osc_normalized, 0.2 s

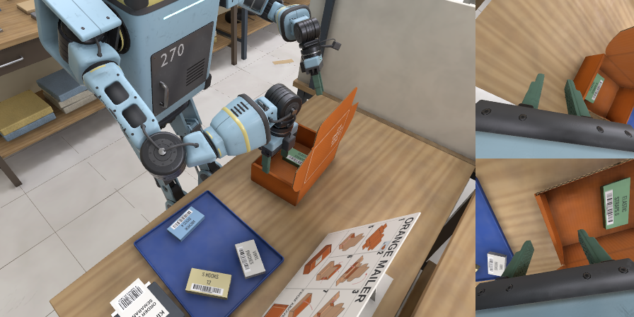R 449 -41 913, 0 1 -100, 13 99 1, 76. L 408 337 930, 49 -17 -86, 24 -92 32, 36. Base. Camera 720 -615 1582, -40 56 -73, 82 58 0

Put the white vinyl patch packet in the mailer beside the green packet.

[-0.035, -0.283, 0.004, -0.005, -0.003, -0.116, -0.37, 0.000, 0.000, 0.000, 0.000, 0.000, 0.000, 0.35, 0.000, 0.000, 0.000]
